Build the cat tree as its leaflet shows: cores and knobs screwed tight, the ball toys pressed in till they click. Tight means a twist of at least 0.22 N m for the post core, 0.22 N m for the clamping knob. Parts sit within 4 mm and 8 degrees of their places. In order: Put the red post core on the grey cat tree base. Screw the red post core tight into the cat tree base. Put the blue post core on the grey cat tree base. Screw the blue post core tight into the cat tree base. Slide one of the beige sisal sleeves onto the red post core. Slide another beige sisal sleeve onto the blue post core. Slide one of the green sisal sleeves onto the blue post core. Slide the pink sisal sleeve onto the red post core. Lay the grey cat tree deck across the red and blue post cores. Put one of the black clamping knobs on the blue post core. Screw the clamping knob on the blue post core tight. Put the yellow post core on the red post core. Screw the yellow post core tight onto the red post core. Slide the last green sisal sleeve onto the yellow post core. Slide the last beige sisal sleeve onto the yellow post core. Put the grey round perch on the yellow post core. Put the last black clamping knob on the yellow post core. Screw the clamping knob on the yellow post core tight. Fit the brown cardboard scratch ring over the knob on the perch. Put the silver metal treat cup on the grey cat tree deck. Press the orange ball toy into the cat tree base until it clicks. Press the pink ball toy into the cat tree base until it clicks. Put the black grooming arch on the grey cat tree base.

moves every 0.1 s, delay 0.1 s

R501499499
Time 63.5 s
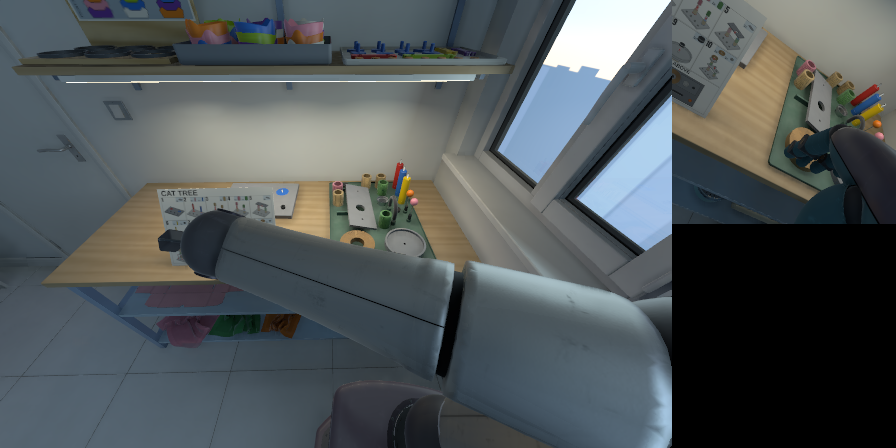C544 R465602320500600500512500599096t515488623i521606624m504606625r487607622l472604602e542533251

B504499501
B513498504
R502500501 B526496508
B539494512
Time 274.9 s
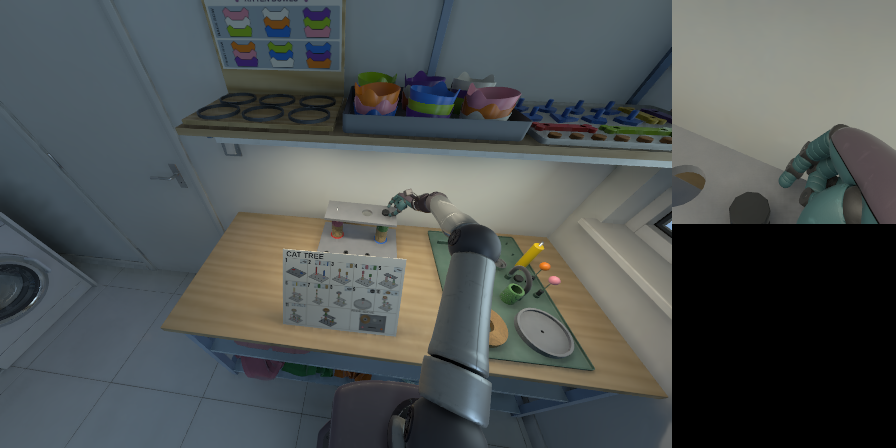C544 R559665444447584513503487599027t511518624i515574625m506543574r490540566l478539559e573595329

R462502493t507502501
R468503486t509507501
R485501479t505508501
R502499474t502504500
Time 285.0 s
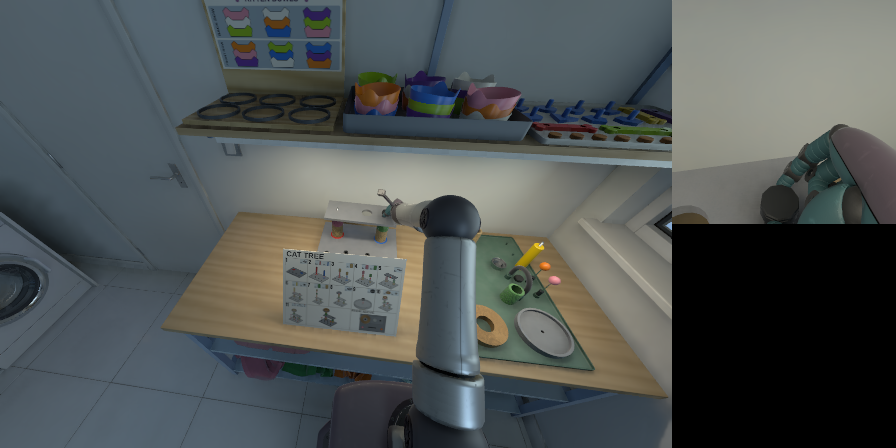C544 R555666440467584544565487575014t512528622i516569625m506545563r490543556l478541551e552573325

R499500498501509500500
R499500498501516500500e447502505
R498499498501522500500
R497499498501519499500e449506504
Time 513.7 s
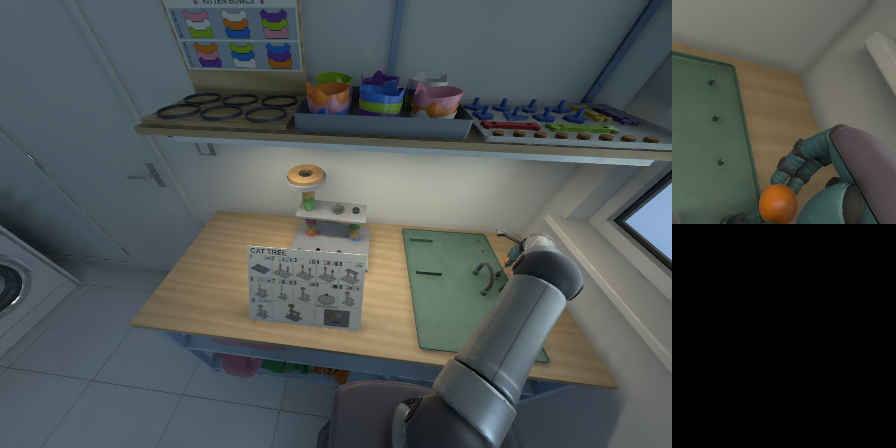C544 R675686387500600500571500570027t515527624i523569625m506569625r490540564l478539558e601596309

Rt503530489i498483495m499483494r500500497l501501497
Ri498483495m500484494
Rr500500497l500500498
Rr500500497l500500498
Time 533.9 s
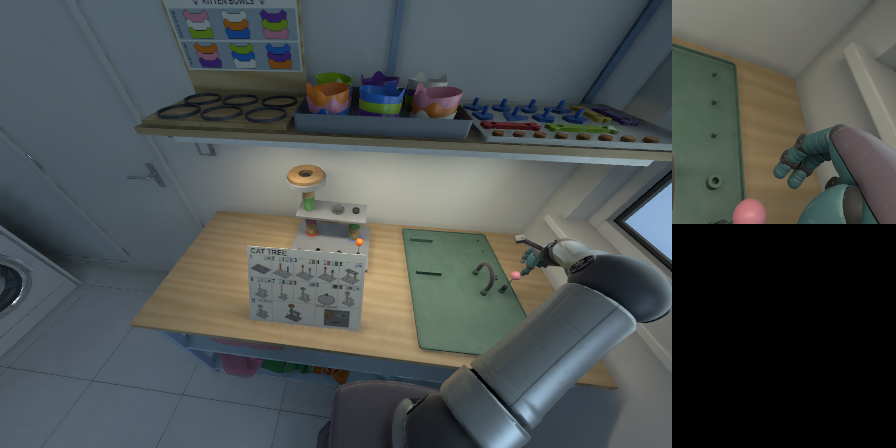C544 R673674370500600500563500578049t515515624i524579625m506579625r490540566l479539560e604578293

R499509500
R499518500501501500500
R499528500
R499531500
R498529499
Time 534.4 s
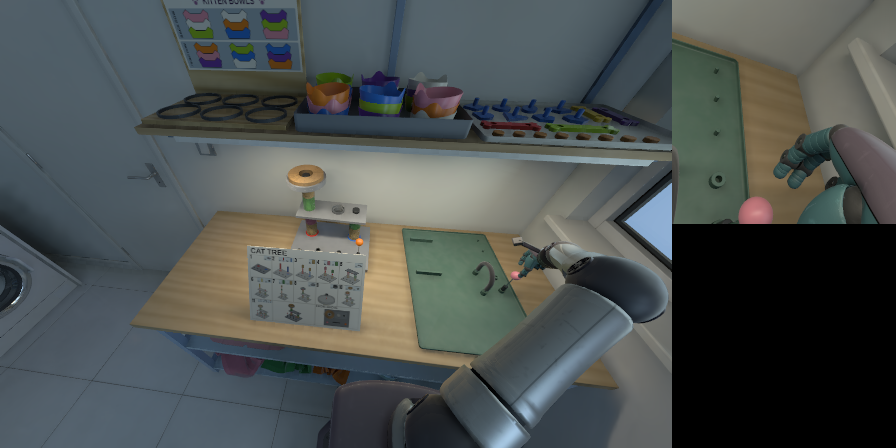C544 R674679371500600500564500577049t515515624i524579625m506579625r490540566l479539560e606582294

R499522499
R498513499
R499506499
hold
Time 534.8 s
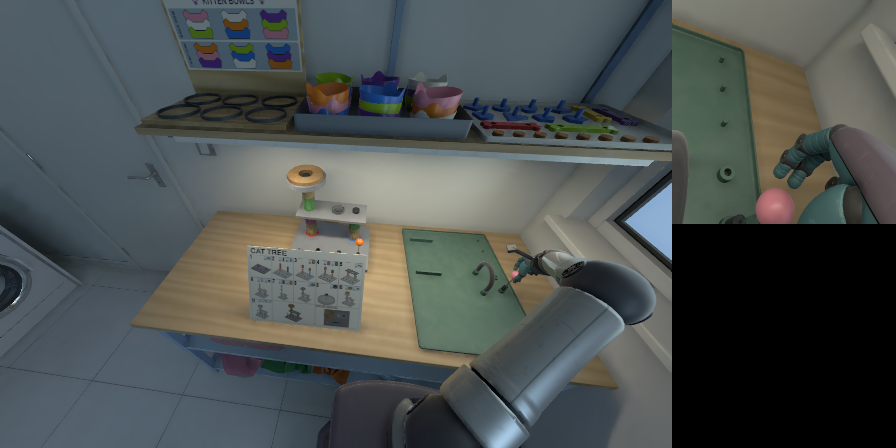C544 R673686371500600500564500577049t515515624i524579625m506579625r490540566l479539560e607585295

Rt500506500i500494500m500494500
Rt500512500i500488500m500488500
Rt500512500i500489500m500488500
Rt500507500m500496500
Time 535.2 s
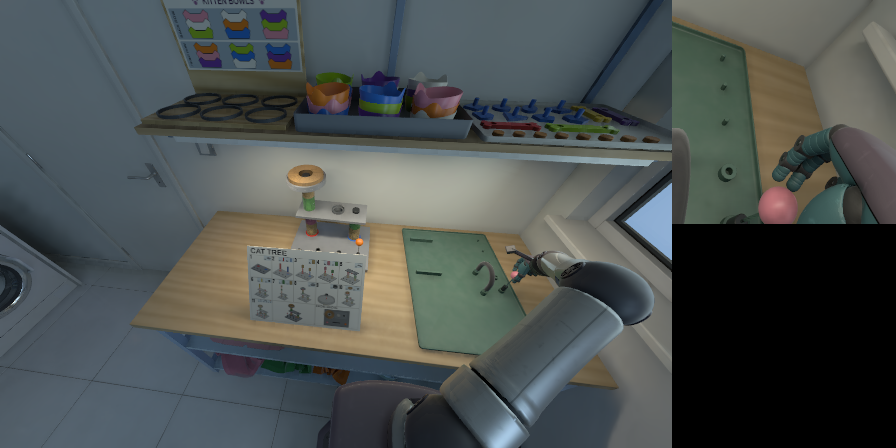C544 R673687371500600500564500577033t515523624i524571625m506571625r490540566l479539560e607585295

Rt501507498i499498499m500498498r500500499l500500499
Rt502519494i498492497m500492496r500500497l501500497
Rt503530489i498486496m500486494
Ri498485496m500486495r500500497l501501497
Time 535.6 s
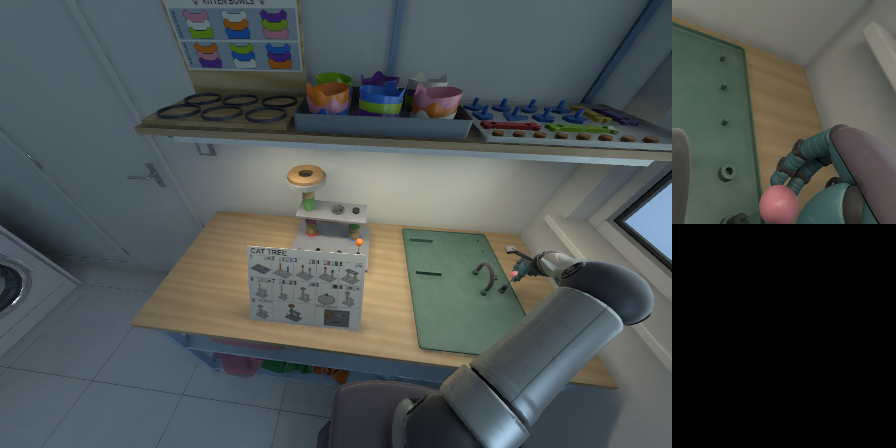C544 R673687371500600500564500577027t515527623i523569625m506569624r490540564l479539558e607585295

Rt503529489i498483495m500484494r500500497l501501497
Rr500500497
Rr500500497l500500498
Rr500500497l500500498
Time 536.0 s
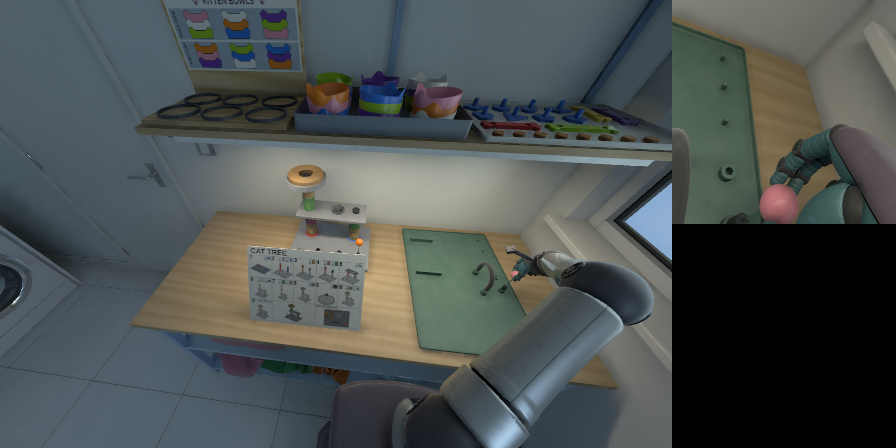C544 R673687371500600500564500577026t515527624i524568625m506568624r490540560l479540554e607585295

hold
Rr500501498l500501498
hold
R499497499
R499488499r499501499l500501499
R498475499
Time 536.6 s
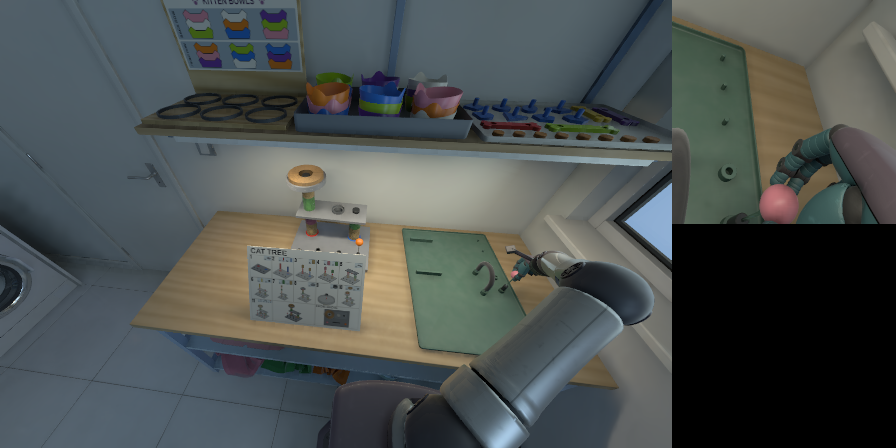C544 R673687371500600500564500577026t515527624i524568625m506568624r491541557l479541552e607585295

R496457499
R491441500500499500500r500502499
R481431501
R469429501500497500500e473453485
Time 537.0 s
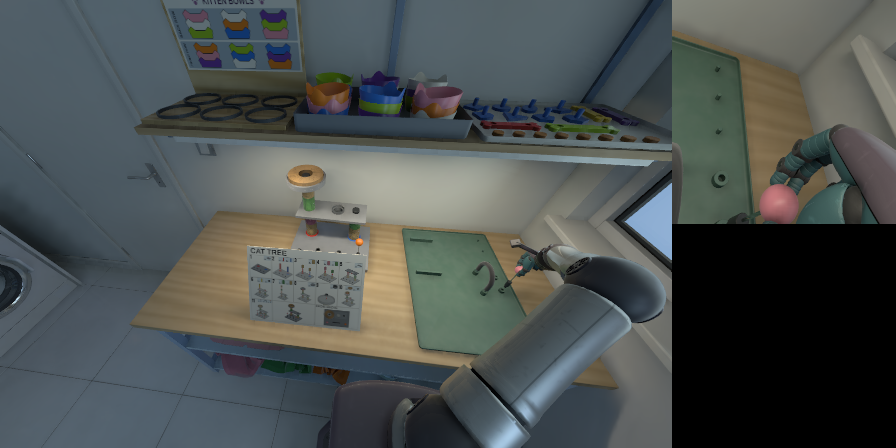C544 R673677371500600500564499577026t515527624i524568625m506568624r490542556l478542551e604579293

R454436502500496500500
R440448503500495500500
R428464504500494500500
R421478505500494501500
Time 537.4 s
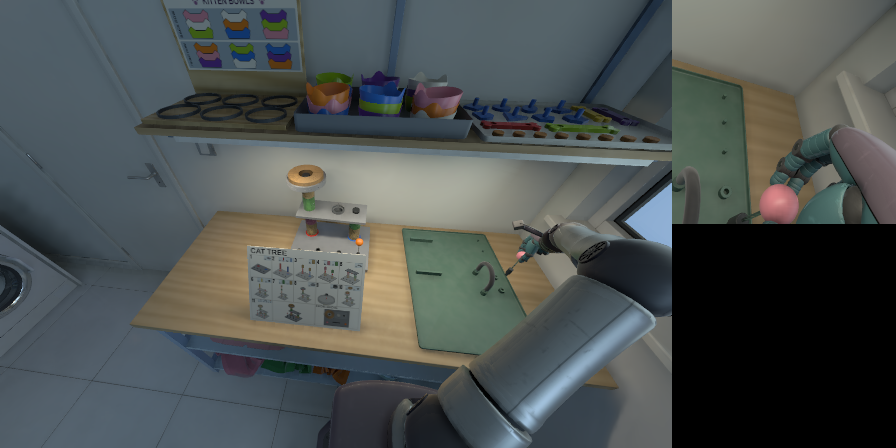C544 R658655372500600501560499580026t515527624i524568625m506568624r490543556l478542551e591560288

R417491504500493501500
R416499504500493501500
R415504504500493500500
R415505504500493500500
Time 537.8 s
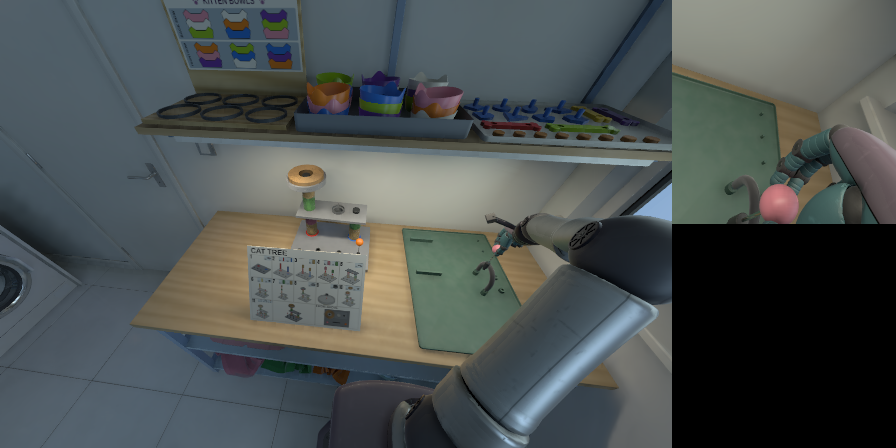C544 R633652374500600501554499584026t515527624i524568625m506568624r490543556l478542551e578550287

R415506504500494500500
R416506504500494500500
R416507505500493500500
R416506506500493500500
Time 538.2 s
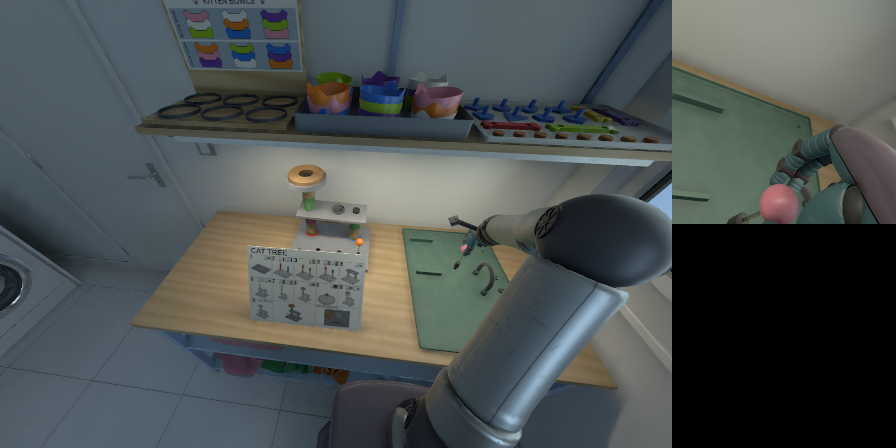C544 R607654376500600501549499587026t515527624i524568625m506568624r490543556l478542551e563545290

R417506507500493501500
R417506509500493501500
R417506511500493501500
R417507513500493500500
